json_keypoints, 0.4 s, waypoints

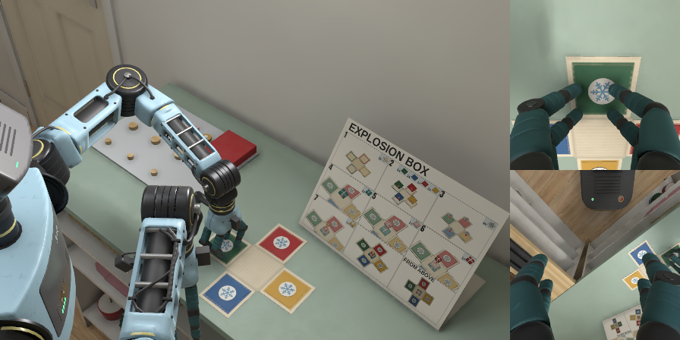R 333 -102 294, 0 0 -100, 0 100 0, 112, tips 19 -66 131, 19 66 131, -19 66 131, -19 -66 131. L 434 230 23, 0 0 -100, 77 64 0, 32, tips 19 24 131, 19 -24 130, -19 -24 131, -19 24 131. Base. Camera 366 -683 1121, 11 72 -68, 99 -15 0
{"right": {"points": [333.2, -101.7, 414.2, 332.9, -167.7, 294.3, 332.9, -36.0, 294.2], "thumb": [18.6, -65.8, 131.2], "index": [18.6, 65.7, 131.2], "middle": [-18.6, 65.7, 131.2], "ring": [-18.6, -65.7, 131.2]}, "left": {"points": [433.6, 229.8, 143.3, 454.1, 246.5, 23.4, 414.3, 213.3, 23.2], "thumb": [18.5, 24.0, 131.0], "index": [18.6, -24.0, 130.4], "middle": [-18.6, -24.1, 130.6], "ring": [-18.6, 24.1, 130.9]}, "base": [0.0, 0.0, 0.000]}

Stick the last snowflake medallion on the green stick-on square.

{"right": {"points": [333.4, -102.4, 414.2, 333.0, -168.3, 294.2, 333.1, -36.6, 294.2]}, "left": {"points": [430.0, 212.4, 135.7, 450.4, 229.2, 15.7, 410.5, 195.8, 15.6], "thumb": [18.5, 23.2, 131.0], "index": [18.6, -24.5, 130.4], "middle": [-18.6, -24.5, 130.6], "ring": [-18.6, 24.2, 130.9]}}
